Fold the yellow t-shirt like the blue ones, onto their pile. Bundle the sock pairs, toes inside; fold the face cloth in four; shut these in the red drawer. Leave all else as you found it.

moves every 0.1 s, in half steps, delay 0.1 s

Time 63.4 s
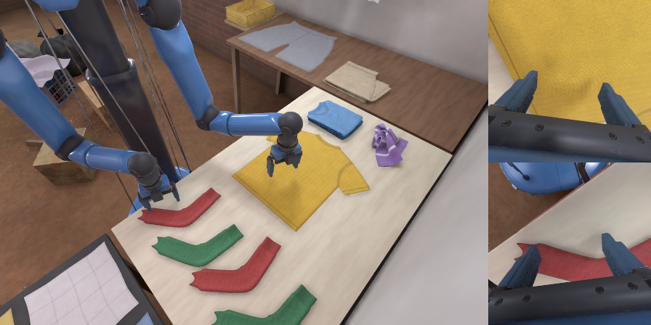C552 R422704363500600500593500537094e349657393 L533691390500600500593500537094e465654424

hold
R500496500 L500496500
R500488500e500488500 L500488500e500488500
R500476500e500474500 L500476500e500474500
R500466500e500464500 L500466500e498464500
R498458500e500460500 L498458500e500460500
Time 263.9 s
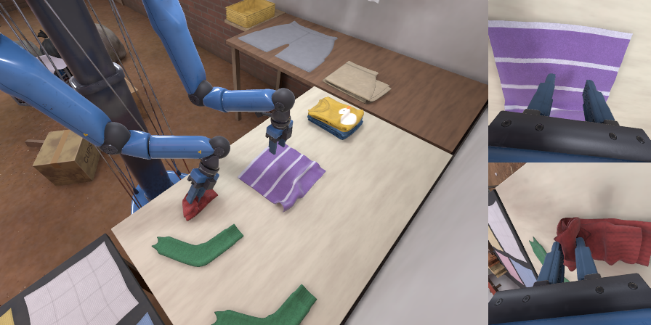C552 R450700363454579461561561551022e399636382 L530686413500600500572500569044e458642445

R521494519516500483500
R521488519517500481500
R517484518517500481503
R512478512517500479500
R505470505517500479513
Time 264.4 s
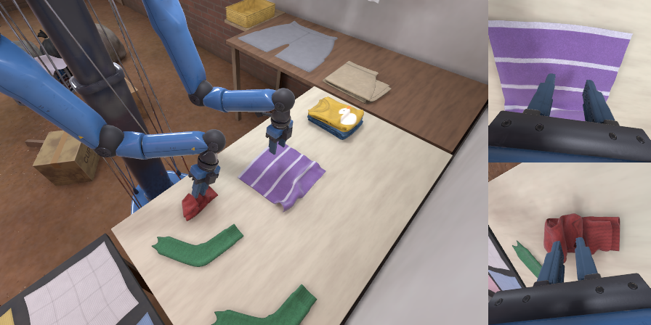C552 R455696369471592475570538560024e392639380 L530686413500600500572500569044e458642445

R495468497519500479500
R486472488519500479513
R479480479519500479500
R474486474517500479512
R472494474515500481500
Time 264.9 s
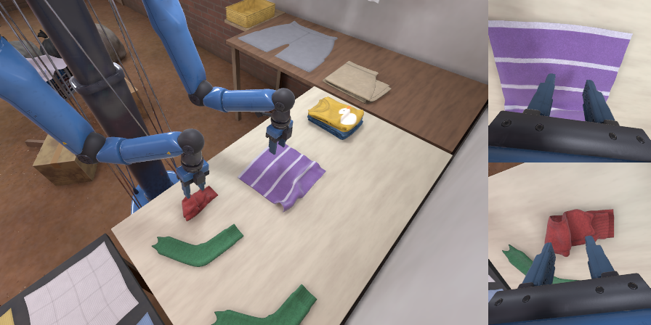C552 R452689365489599491575514564055e381642378 L530686413500600500572500569044e458642445

R474502476514500484506
R479506481508500489500
R486506488503500495500
R493504493
hold
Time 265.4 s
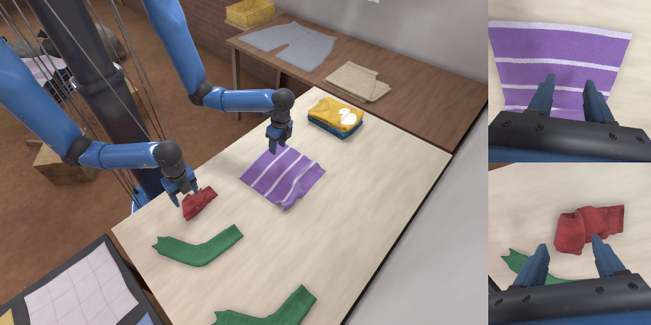C552 R446690360500600500576500565066e369644377 L530686413501600500572500569044e458642445

hold
R498502500502502498500
R498504498504504497497
R493510497503508495500
R491514497505510491500
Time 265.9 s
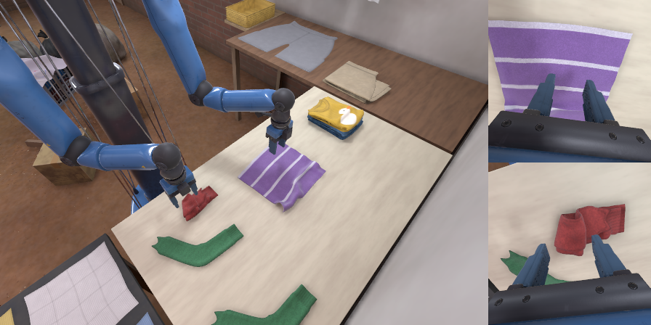C552 R445691360502600502578497562066e367644377 L530686413501600500572500569044e458642445

R493520497506512489500
R493526497508514489495
R495528497509514491500
R498528498505510493500
R500530500503506493500
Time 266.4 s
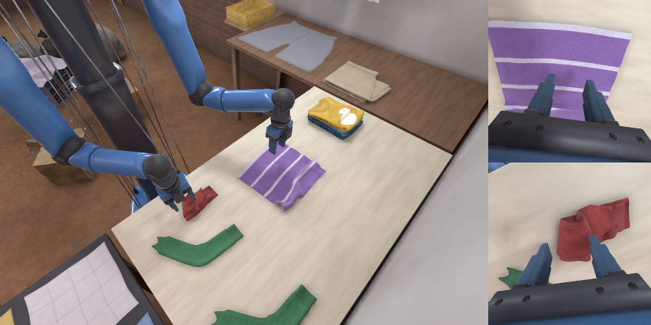C552 R444697359511599507584486553058e362645379 L530686413501600500572500569044e458642445

R498532500
R498530500
R500528500
R500520500
R500512500502500498493
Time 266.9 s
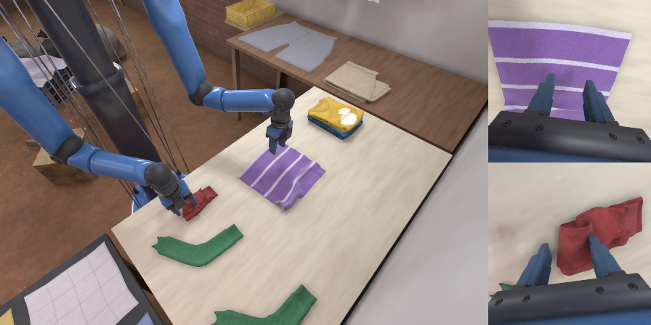C552 R444706359513599508584484551059e360645379 L530686413501600500572500569044e458642445

R502506502
R505502503502500498485
R507502505501500496500
R507502505503500495480
R505502503503500495500
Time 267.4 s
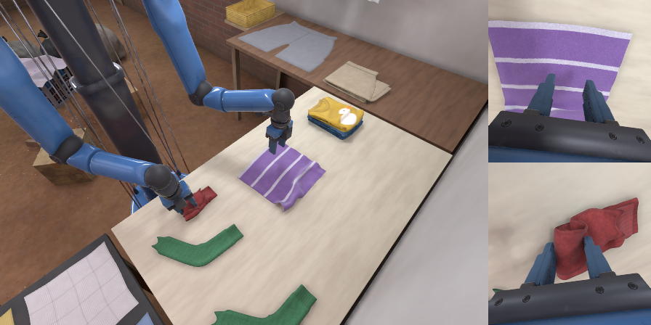C552 R446706360518598511584479551038e360645379 L530686413501600500572500569044e458642445

R505502503503500493490
R507502503505500493490
R505504503507500493493
R505504505506500489500
R505504505506500489500
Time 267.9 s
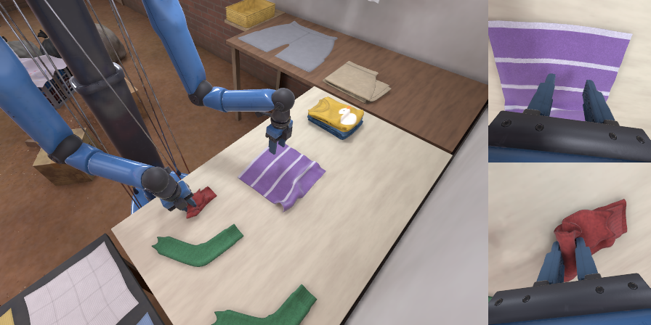C552 R447706361525596515582471550022e358645380 L530686413501600500572500569044e458642445

R503502504505500493500
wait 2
R500504500500500500490
R500504500500500500490
R500502502500498502490
hold
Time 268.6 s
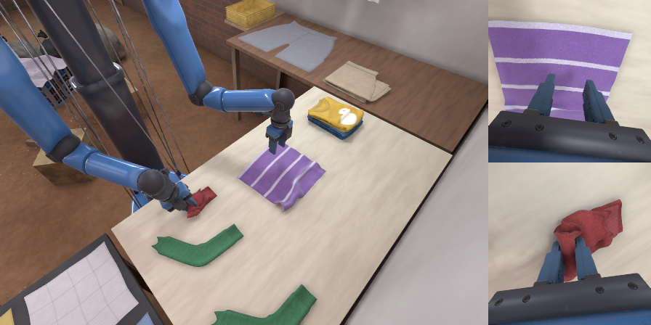C552 R448706361529594517581466549022e356645381 L530686413501600500572500569044e458642445

R500504500500500500491
R500504500500500500493
R498504500500500502493
R498504500500500502493
R498504502500500502495
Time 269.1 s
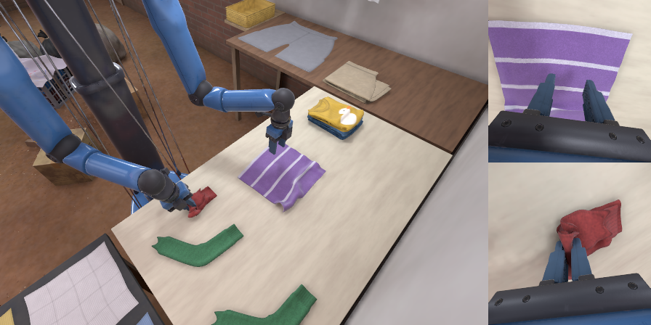C552 R448706361529594518580466549011e357645380 L530686413501600500572500569044e458642445

R500504502500500502495
R500504500500500500495
R498504500
hold
hold
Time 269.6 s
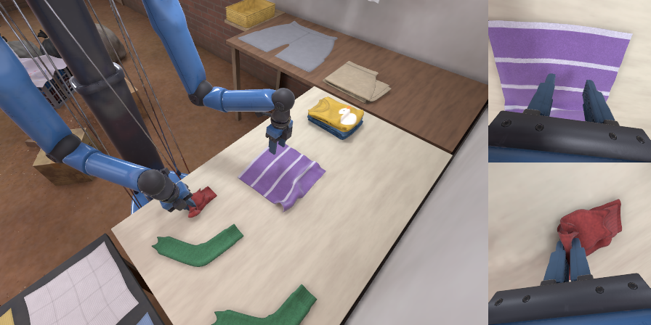C552 R448706361530594517580466549010e357645381 L530686413501600500572500569044e458642445

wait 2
R498502502497498505500
R498498502495498509500
R500492502490498514500
R503488504487496518500
R505484507483494523500
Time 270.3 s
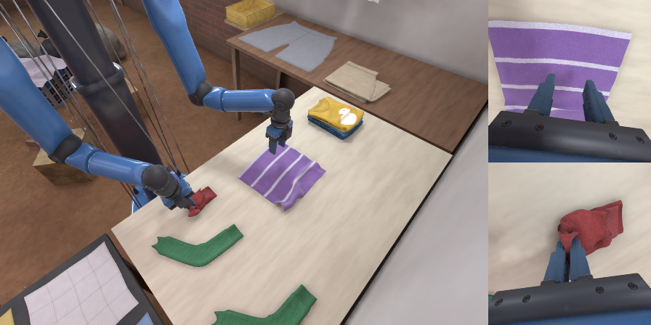C552 R448705362520597511582477552010e360645379 L530686413501600500572500569044e458642445

R507480507480492525500
R508478511480492525500
R510478513480494525500
R512482514480494525500
R515484516480492525500
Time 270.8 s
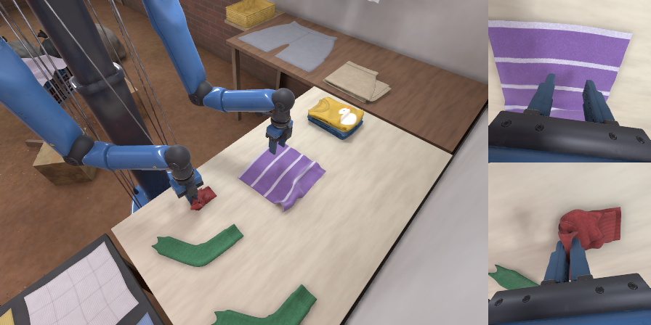C552 R450700364499600494581504559010e370644378 L530686413501600500572500569044e458642445

R515486516480492525500
R515490516480494525500
R515494516480494525500
R515496516480494525500
R514500514480494525500
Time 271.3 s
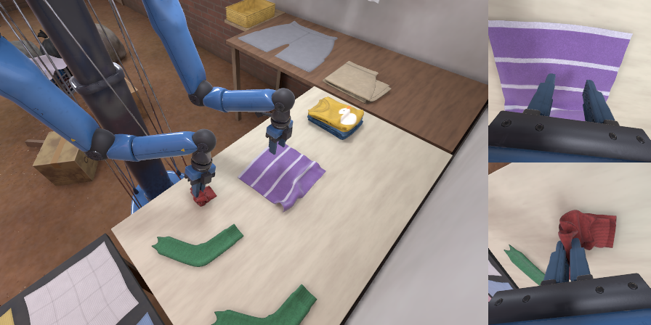C552 R454697369476594474572535560010e387641380 L530686413501600500572500569044e458642445

R512504512480494525500
R510508511480492525500
R507510509482492525500
R505510507483494523500
R505512505485496519500
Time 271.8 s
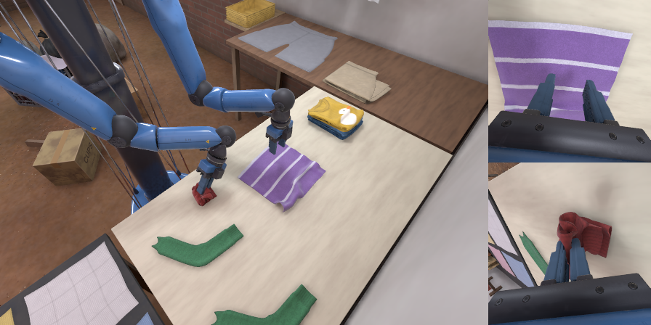C552 R457699372457578456556562555010e405633386 L530686413501600500572500569044e458642445

R502510502490496512500
R500506500495498507500
R500504502
R501502504498502502515
R500498502500502500500
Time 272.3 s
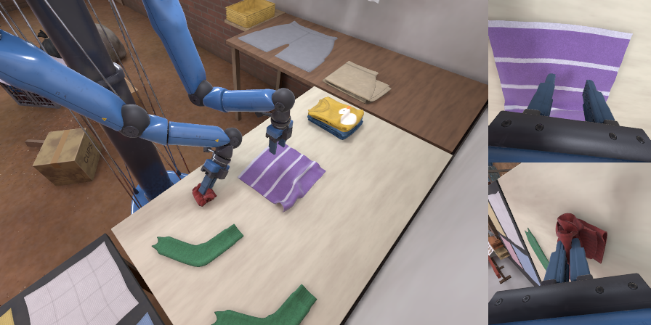C552 R458701372451571449550570551009e415626389 L530686413501600500572500569044e458642445

R500494500504502497500
R498494498505500495500
R496494499505500495500
R498494498505500495500
R500496500507500493497
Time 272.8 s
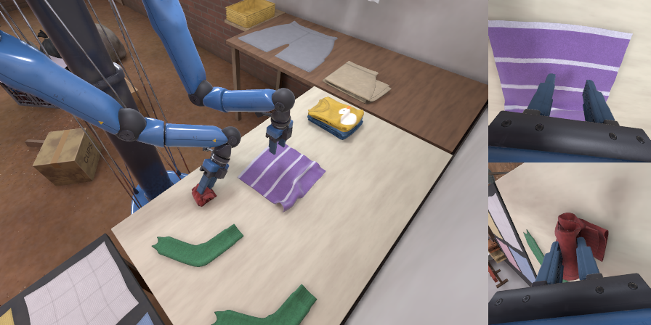C552 R458700372454575453553566554025e411629387 L530686413501600500572500569044e458642445

R505496505509500491500
R512494512510500488496
R515492516514500488490
R517490516516500485505
R517486516518500483509
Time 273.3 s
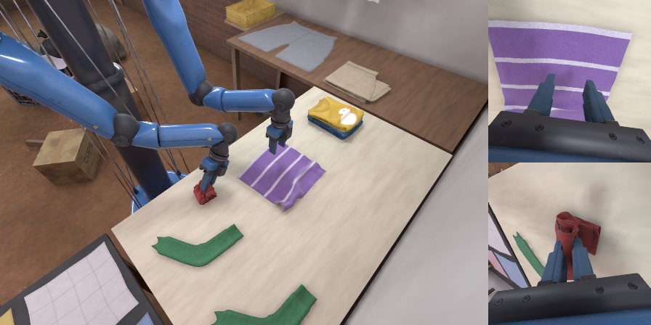C552 R461698375463585463560552561015e405633386 L530686413500600500572500569044e458642445

R516480514519500481513
R510476511519500481500
R505470505519500481518
R497468496519500481500
R488470490521500481506
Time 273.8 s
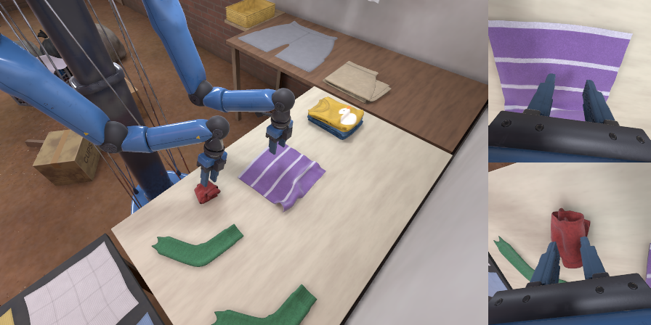C552 R464691378479595478567531568034e398637383 L530686413500600500572500569044e458642445

R481478483521500481500
R479486479519500481500
R479494481516500485500
R481498483512500488500
R488500490
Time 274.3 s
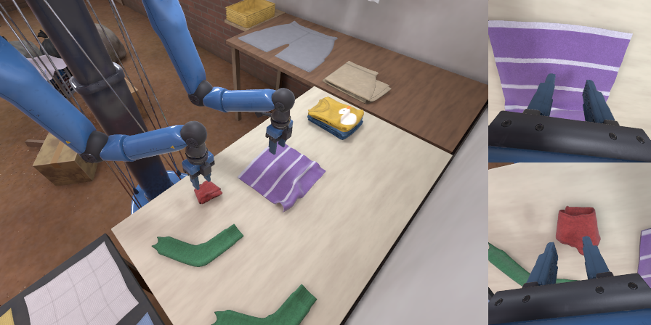C552 R458687372497600497570504571040e381642378 L530686412501600500572500569044e458642445

hold
R500502500500500500500
hold
R500498498 L500498498
R502496490 L498496490
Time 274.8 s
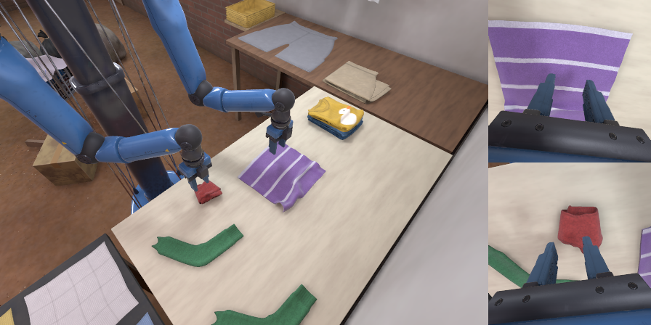C552 R458687372498600497570503571040e380642378 L530686413500600500572500569044e458642445

R505494477498502498500 L497492478498500498500
R509488456497502494500 L496486460495500497500
R517482437495500493500 L495480442495500497500
R520478420495502493500 L493476426495500495500
R522476410493502491497 L491476416493500493497
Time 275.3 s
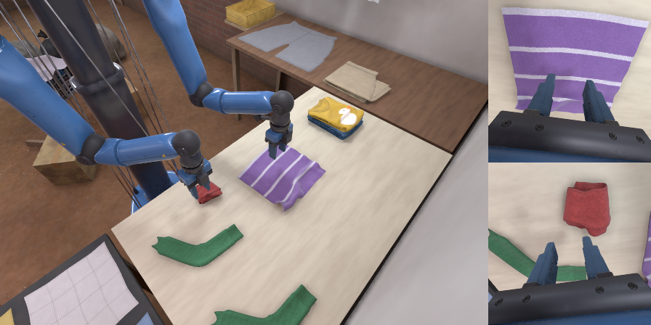C552 R460684360502600495571502571040e382642376 L529683402503600497572500569044e459642442

R524478405493502491500 L492476412493500493500
R526480407493502491500 L492476412493500495500
R528482407493502491500 L491476414491500493500
R528486407492502489500 L491478414491500493500
R528492407492500489500 L493480414493502493500
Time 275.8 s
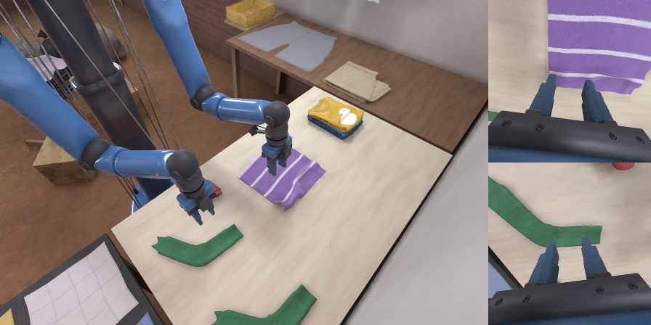C552 R468678334510599489572500569037e388640369 L526676378510599491572500569041e462639434

R530496406491500491500 L491482414493502495500
R530496408491502491500 L491482414493502495500
R532498408491500491497 L493482414493502493500
R535498410491500493500 L493484414493504493500
R535498410491500493500 L493486414493504495500
